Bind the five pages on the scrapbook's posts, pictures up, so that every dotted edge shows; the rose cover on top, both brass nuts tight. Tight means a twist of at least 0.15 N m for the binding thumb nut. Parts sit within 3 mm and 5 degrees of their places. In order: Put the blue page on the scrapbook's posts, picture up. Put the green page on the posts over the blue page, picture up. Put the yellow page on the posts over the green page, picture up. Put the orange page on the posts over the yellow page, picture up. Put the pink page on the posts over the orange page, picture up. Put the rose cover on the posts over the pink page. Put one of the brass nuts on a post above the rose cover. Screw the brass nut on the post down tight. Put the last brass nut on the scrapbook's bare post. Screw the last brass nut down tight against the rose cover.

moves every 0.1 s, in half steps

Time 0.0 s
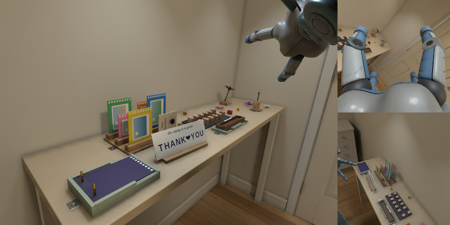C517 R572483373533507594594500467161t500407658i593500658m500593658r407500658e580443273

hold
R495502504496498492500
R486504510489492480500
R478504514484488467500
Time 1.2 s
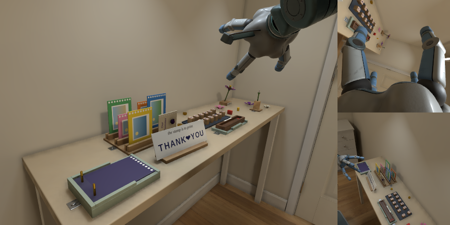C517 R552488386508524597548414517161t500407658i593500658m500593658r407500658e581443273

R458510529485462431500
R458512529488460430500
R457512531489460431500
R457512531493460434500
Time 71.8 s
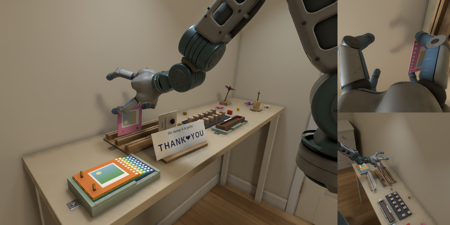C517 R463526408431530565465565433135t500426657i580500656m500580656r426500658e543451336

R504462481476504503500i477500502m500477502
R507470476469506503500i476500502m500476502
R511480471462510502500i475500502m500475502e536484462
R510494465457512502500i474500502m500474502e528488464
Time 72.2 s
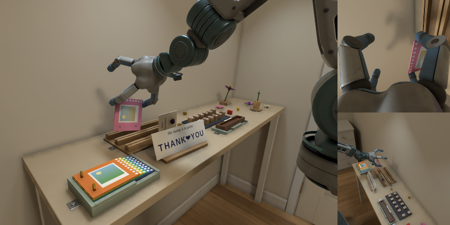C517 R465521402433543560460548422135t500426657i580500656m500580657r426500657e552446329

R509504462453514501500i473500502m500473502
R511512466451518500500i472500502m500472502
R513516465454520499500i471500502m500471502
R512520462455520498500i470500502m500470502
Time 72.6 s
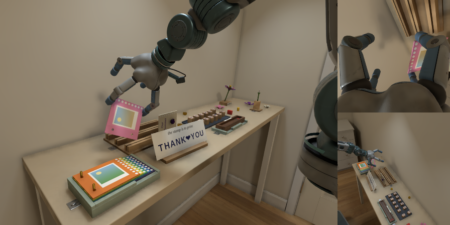C517 R468524393441564549448516416135t500426657i579500657m500579657r426500657e556445324

R511520464455522495500
R510520465456524493500i469500502m500469501
R509520462457526495500i468500502m500468501
R509520462459526493500i467500501m500467501
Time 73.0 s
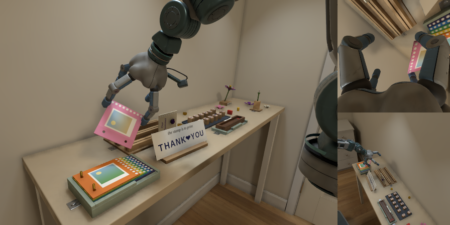C517 R470528385451580535433492426135t500426657i579500657m500579657r426500657e555445323

R511520464460528491500i466500501m500466501
R511520466461530490500i465500501m500465501
R510520465462530488500i464500501m500464501
R511522464463532486500m500463500
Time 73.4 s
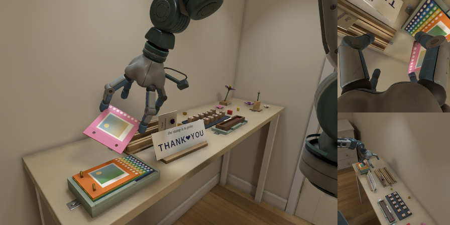C517 R473533377464591520417479448135t500426657i579500657m500579657r426500657e552446325

R511524464463532486500i462500500m500462500
R509528462465532483500
R511534464468534483500i461500500m500461500
R510544461471532482500i460500500m500460500
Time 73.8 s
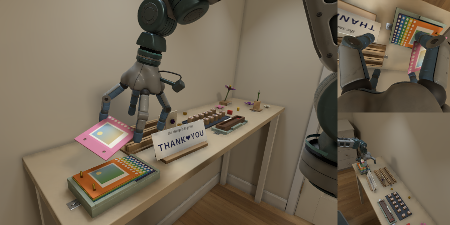C517 R475540368479598504405481476135t500426657i579500657m500579657r426500657e546448329

R512548462475528483500i459500499m500459499
R510550468479524485500i458500499m500458499
R507546473484520489500m500457499
R504540481489514492500i457500499m500456499
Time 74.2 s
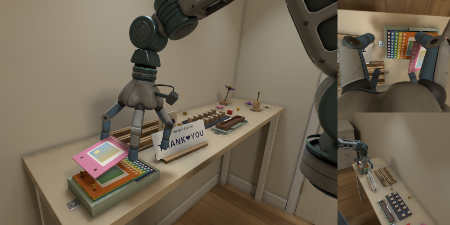C517 R478550361489599493401489495135t500426657i579500657m500579657r426500657e540452332

R504532488492508494500i456500498m500456498
R502520494i455500498m500455498
R501508498m500454498
R501502498500500500500i454500498
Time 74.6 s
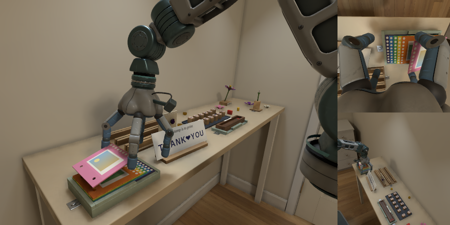C517 R478554360491599491400491497134t500426657i579500657m500579657r426500657e538454334

Ri453500497m500453497
hold
Ri452500497m500452497
hold
R500504500499500502500i451500497m500451497
R500510500498500503500
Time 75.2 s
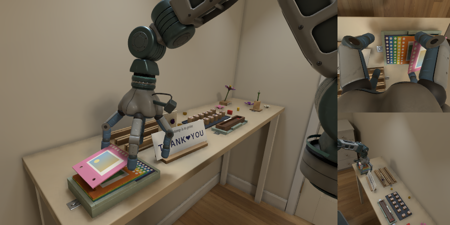C517 R478555359490599490401490498134t500426657i579500657m500579657r426500657e537454334

R499512502i450500497m500450497
R500510500
R500508500
hold
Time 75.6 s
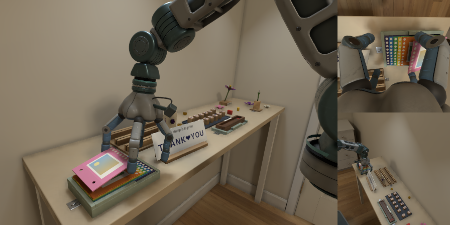C517 R478557359490599490401489498134t500426657i579500657m500579657r426500657e537454335

R503504500
hold
R500502500
R498502503
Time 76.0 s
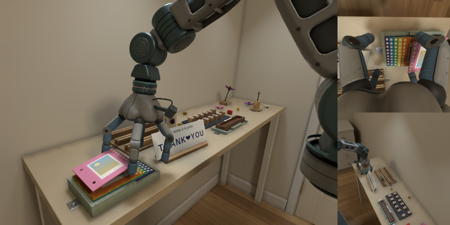C517 R478558359490599490401489498134t500426657i579500657m500579657r426500657e537455335

hold
R500504500
R501506498
R501506498
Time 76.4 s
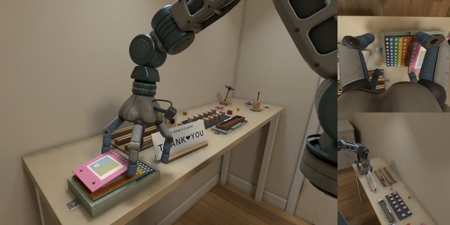C517 R478559359490599490401489498134t500426657i579500657m500579657r426500657e536455335

R500506500501498498500
R500504500
hold
R501502498
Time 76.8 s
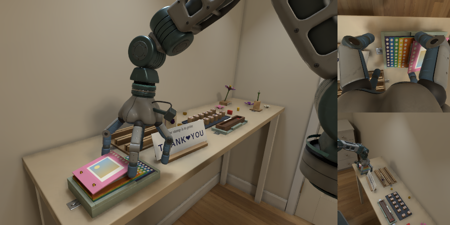C517 R478559359490599490401490497134t500426657i579500657m500579657r426500657e536455335

R500502500
hold
R497498500502500497500
R498496499
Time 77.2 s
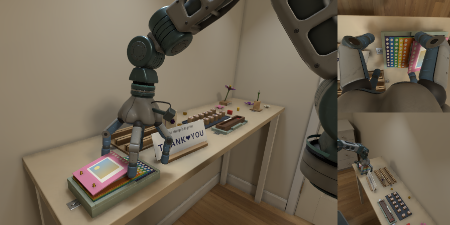C517 R478559360491599491400491497134t500426657i579500657m500579657r426500657e535456335

R500496497504500498500
hold
R500500500500500500500
hold
